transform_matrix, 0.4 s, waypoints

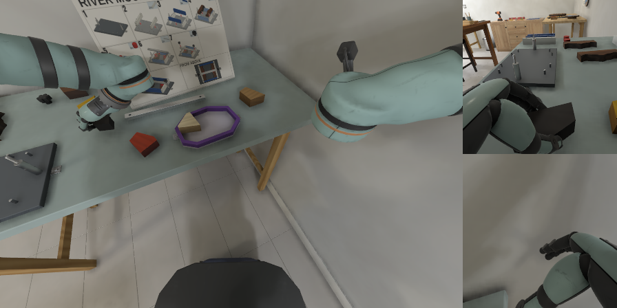R 505 -282 143, 81 -14 -57, -17 -99 0, 81, tips 13 -10 103, 18 89 104, 3 90 105. L 553 370 54, 39 51 -76, 79 -61 0, 35, tips 13 -14 105, 17 -61 105, 3 -62 106. Base. Camera 208 -1 367, 57 -2 -82, -2 -100 1
right matrix: 0.565 -0.172 0.807 0.505 -0.097 -0.985 -0.143 -0.282 0.819 0.002 -0.574 0.143; gripper: 0.081; thumb: 0.013 -0.010 0.103; index: 0.018 0.089 0.104; middle: 0.003 0.090 0.105
left matrix: 0.463 0.793 0.395 0.553 0.604 -0.609 0.514 0.370 0.649 0.000 -0.761 0.054; gripper: 0.035; thumb: 0.013 -0.014 0.105; index: 0.017 -0.061 0.105; middle: 0.003 -0.062 0.106
base: 0.000 0.000 0.000

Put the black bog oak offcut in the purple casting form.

right matrix: 0.565 -0.172 0.807 0.505 -0.097 -0.985 -0.142 -0.283 0.819 0.002 -0.573 0.143
left matrix: 0.678 0.454 0.578 0.556 0.345 -0.891 0.294 0.259 0.648 0.000 -0.761 0.096; gripper: 0.020; thumb: 0.014 -0.032 0.101; index: 0.017 -0.051 0.103; middle: 0.003 -0.055 0.104
